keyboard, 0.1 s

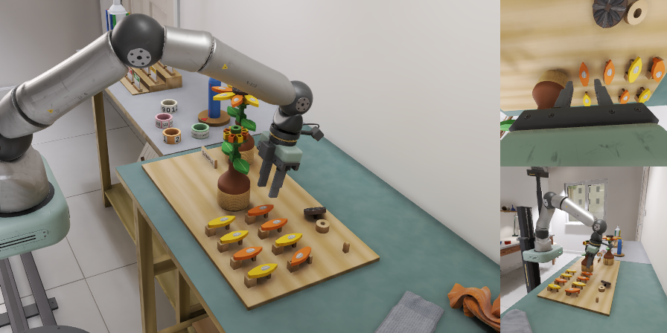R 77 718 1094, -20 97 -11, 49 0 -87, 40. Base. Camera 816, 2 52 85, 100 -5 0

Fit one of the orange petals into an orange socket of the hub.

> a1 f6 s2 j1
